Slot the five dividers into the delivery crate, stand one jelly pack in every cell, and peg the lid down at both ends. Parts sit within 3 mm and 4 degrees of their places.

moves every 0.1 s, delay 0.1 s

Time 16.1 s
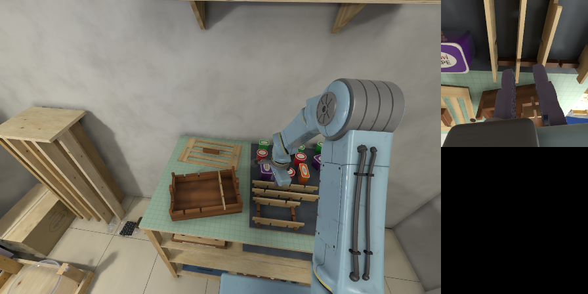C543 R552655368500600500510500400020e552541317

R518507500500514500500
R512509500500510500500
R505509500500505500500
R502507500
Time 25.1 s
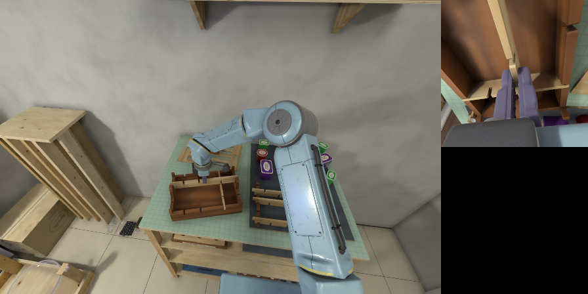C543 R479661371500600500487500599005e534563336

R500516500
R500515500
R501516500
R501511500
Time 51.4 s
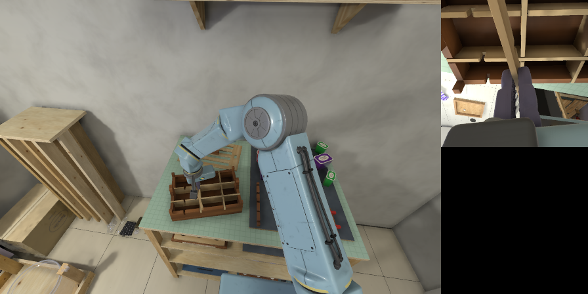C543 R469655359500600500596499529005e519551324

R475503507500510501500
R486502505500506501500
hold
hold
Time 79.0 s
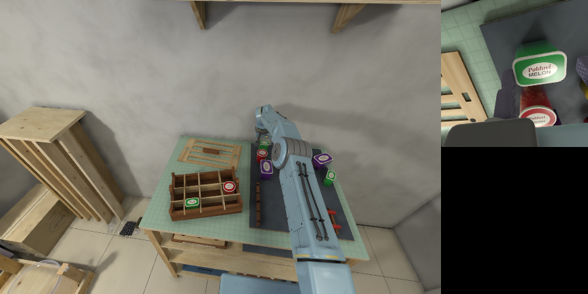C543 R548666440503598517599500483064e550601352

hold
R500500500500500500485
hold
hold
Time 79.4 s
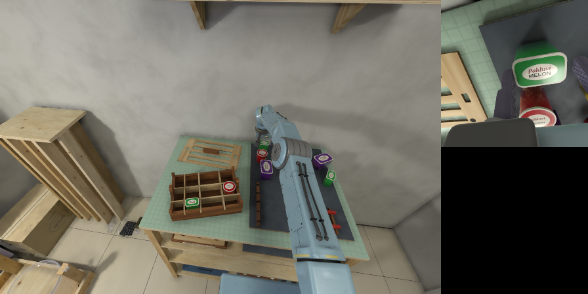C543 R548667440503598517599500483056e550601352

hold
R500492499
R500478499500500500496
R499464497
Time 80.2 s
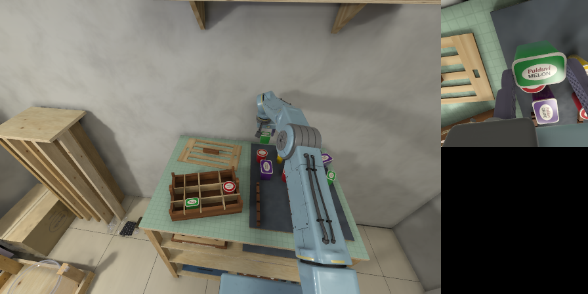C543 R546647436504598518599499484052e549586348

R481486466500496501500e505453477
R478490460499496500500e500455475
R475493455499496500500
R474496453500495500500
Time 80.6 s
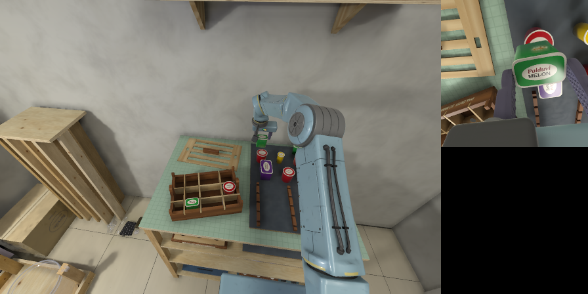C543 R538642420502598518599499490052e550565338

R474498453500495500500
R474498453499495500500
R474498453499495500500
R474499453499495500500
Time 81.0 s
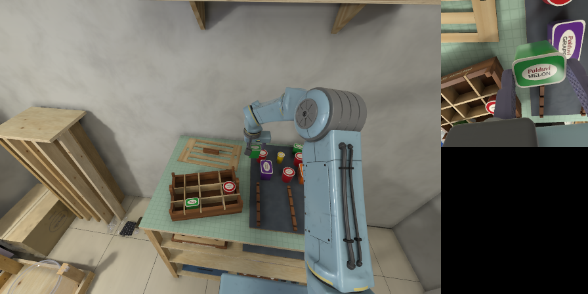C543 R526641399501598518600500497052e547549326

R474499453499496500500
R473499453500496500500
R474498453500495500500
R474498453499495500500
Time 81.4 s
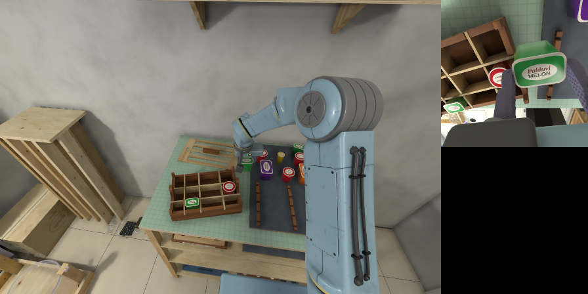C543 R515641379500598518600500504052e541539315

R474499454499495500500
R474500454500495500500
R478506459500496500500e489492483
R484514469500497500500
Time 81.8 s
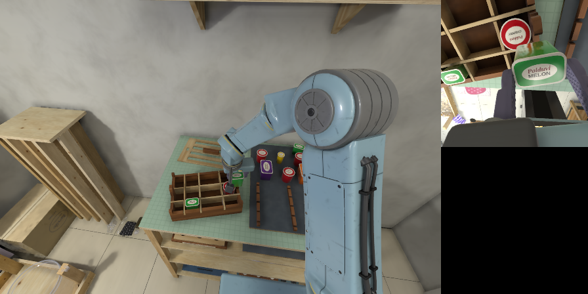C543 R504641359498598518599500511052e535532305

R490518483499498500500
R495514493
R500508499
R501503500
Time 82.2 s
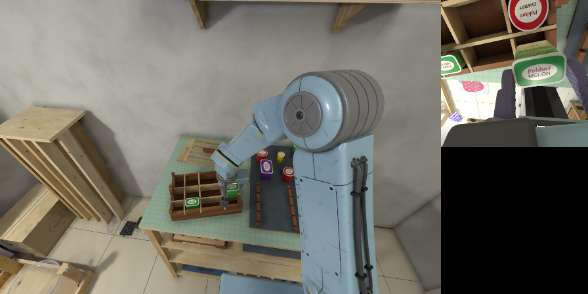C543 R500647352498599517599500513052e531532304

hold
hold
R500501500
R500509500
R500519500
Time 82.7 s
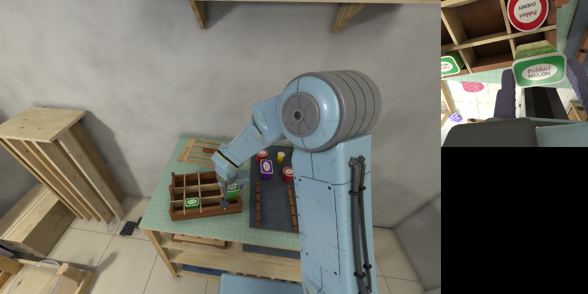C543 R500648352498598517599500513052e531533305

R500525501501500499500
R500525500
R500522499
R501518500
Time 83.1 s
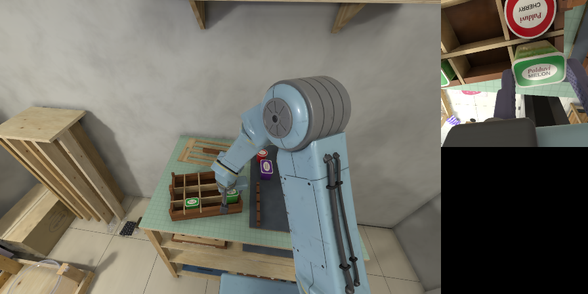C543 R500657353498598518599499513052e525537310

R500514500
R500511500
R500506500
hold
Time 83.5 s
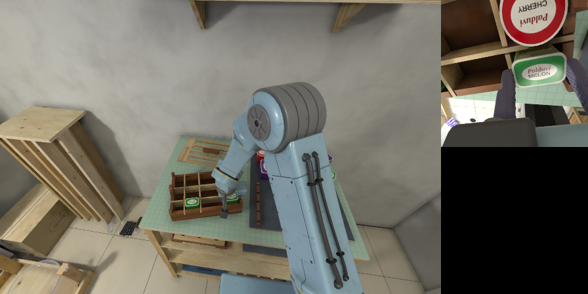C543 R500664353499598518599499513052e520541313

hold
hold
R500501500499500500512
hold
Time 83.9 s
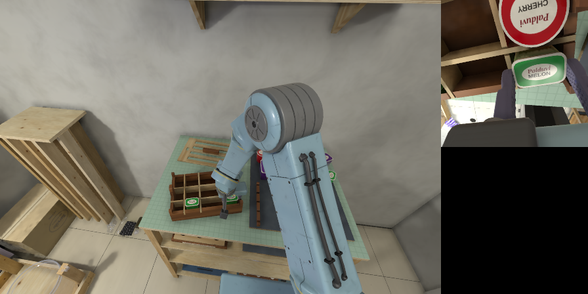C543 R500664353499598518599499513052e520541313

hold
R500499500
hold
R500498500
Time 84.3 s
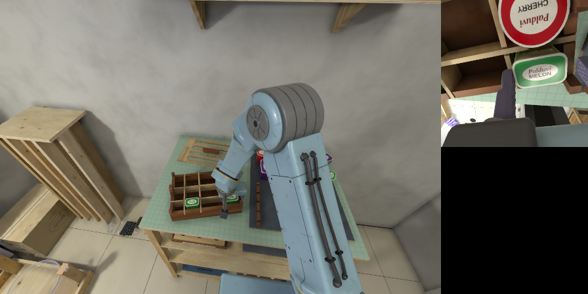C543 R500664353499598517599499513064e520542314

R499496500
R501486501
R506477503
R522481509499500500500
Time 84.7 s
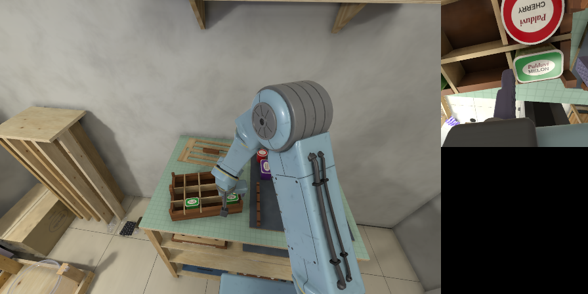C543 R501660353499598517599499513064e522540312

R537491516497500500500
R545498520496500500500
R547499520497500500500
R546499520497501500500
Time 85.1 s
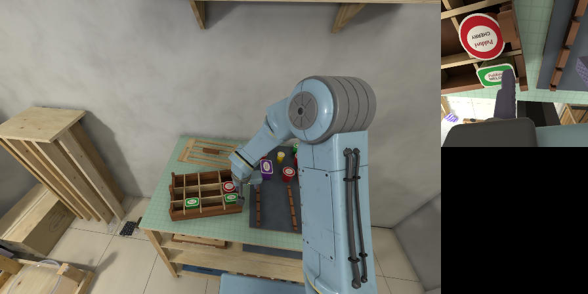C543 R516656360499599513599499513064e537538313

R546500520497501500500
R547500520497500500500
R547499520497500500500
R547500520496500499500
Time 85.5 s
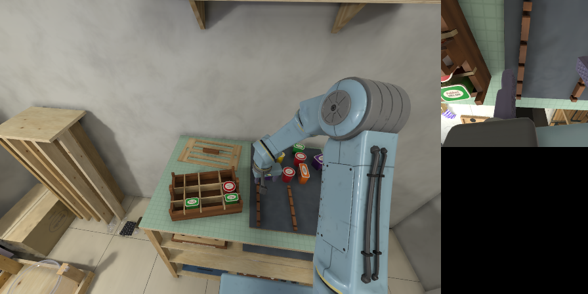C543 R537656368499600509599500513064e553541317

R546500520496500499500
R546500520497500500500e533514506
R546499519497500500500e531514505
R539500516e523513505
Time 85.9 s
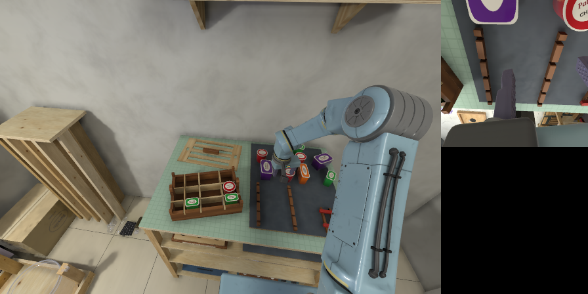C543 R557656376500600503599500513064e568546319

R530500513498500499500
R521500509
R512500506
hold
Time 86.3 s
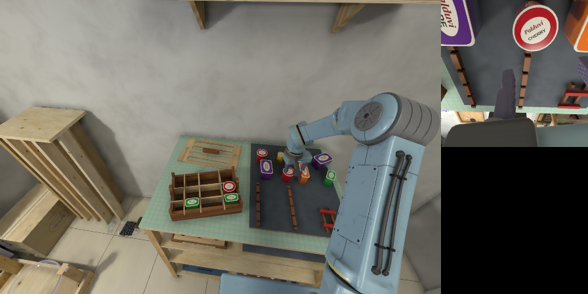C543 R568656381500600501599500513064e575551321

hold
hold
R498507508
R496515515499501500500
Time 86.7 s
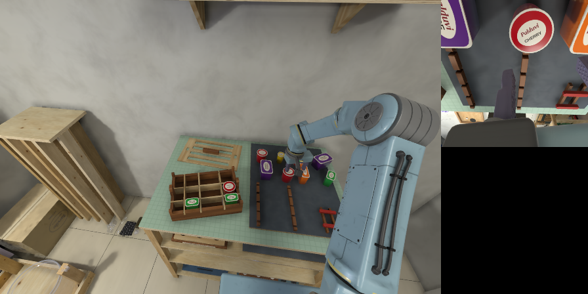C543 R569656382500600501599500513064e576551321

R495521514
R497521509
R501518505
R502514502
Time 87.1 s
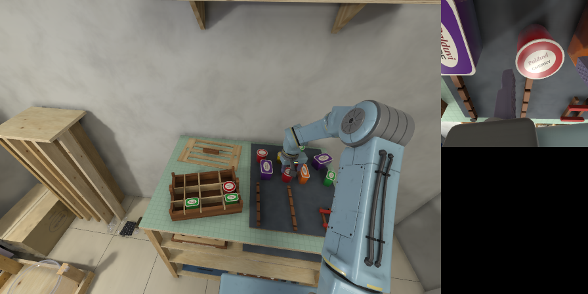C543 R568665388500600500599500512064e575559329

R502507500
hold
hold
hold
R500500500500500500485
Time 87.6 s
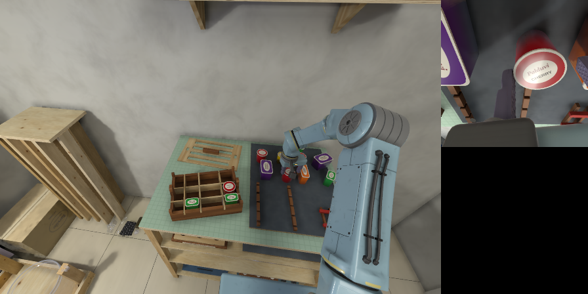C543 R568667388500600500599500512064e576560329

hold
hold
hold
R499492501
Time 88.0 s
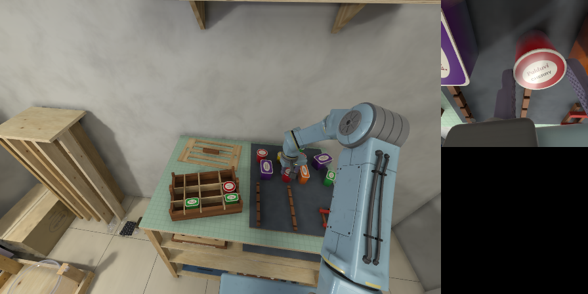C543 R568667388500600500599500512052e576560329

R499478501500500500496
R494465500
R485459498
R470464497
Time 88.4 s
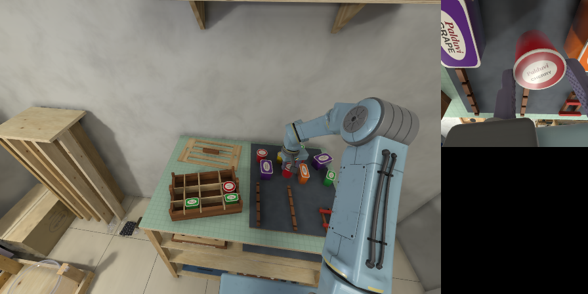C543 R566656388500600500599500512052e574556326

R457475497
R449487496e475491499
R446493496e475494501
R446496495e473496503
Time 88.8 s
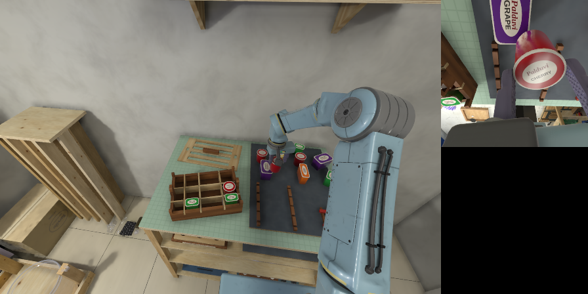C543 R548647386500600500599500512052e565548323

R445496495500499500500e471498503
R445496495e471499503
R446496496
R446496496
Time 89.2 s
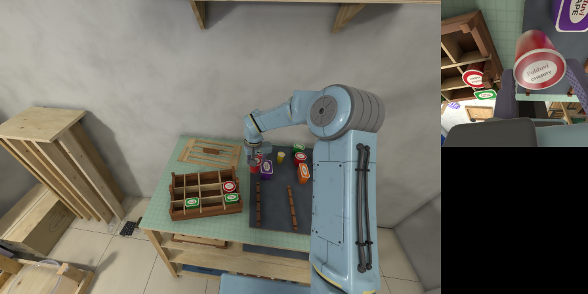C543 R524645384500600500599500513052e553547324

R446497495
R450498495
R458501497
R472506498
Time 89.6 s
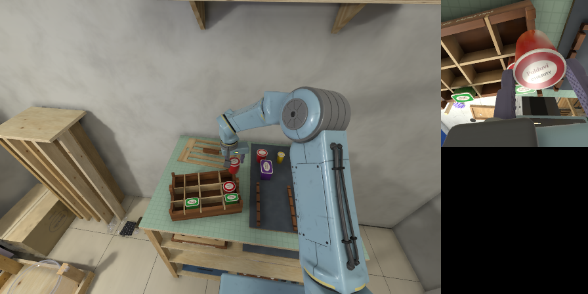C543 R502644382500600500599500513052e539548325

R487509499
R497507500
hold
hold
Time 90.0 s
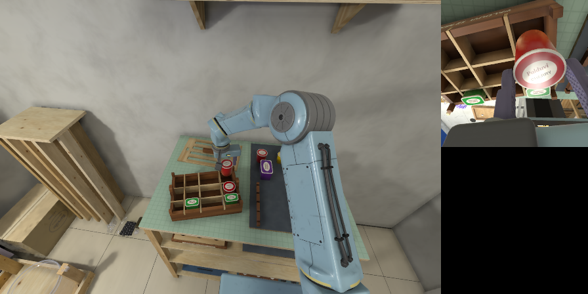C543 R496647382500600500599500513052e535551327

R500500499
hold
R500505499
R501514499
R501523499
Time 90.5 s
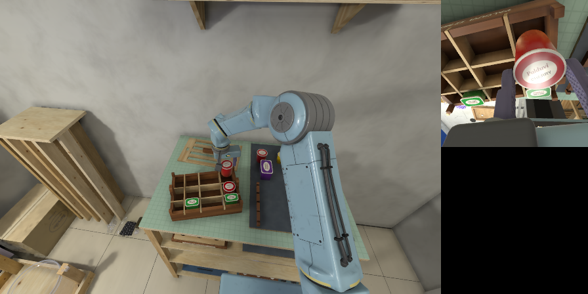C543 R496649382500600500599500513052e534551327

R500526499
R500524499
R500521500
R501517500
